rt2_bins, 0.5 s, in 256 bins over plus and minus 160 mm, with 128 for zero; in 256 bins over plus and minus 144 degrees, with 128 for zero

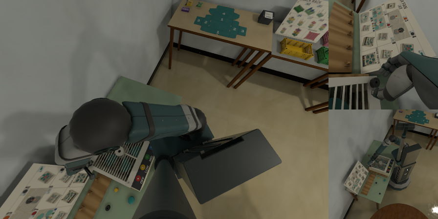R 91 579 894, 11 -4 -99, -8 100 -5, 41, tips 15 19 124, 24 75 125, 6 75 125. Base. Camera -8 152 1573, 34 -13 -93, -37 -93 0

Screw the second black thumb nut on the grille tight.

0 128 131 140 109 114 176 140 128 128 128 128 128 128 128 128 128 128 128 128
